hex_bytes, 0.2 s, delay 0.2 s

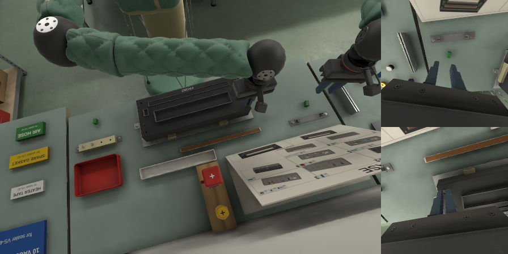R 140 574 292, 0 100 0, -97 0 -24, 8. L 391 562 321, 0 100 0, -100 0 7, 28. Camera 665, -8 94 34, 100 8 0

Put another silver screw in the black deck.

804804830801819800FFF7FE7FE8008008007FFBF8
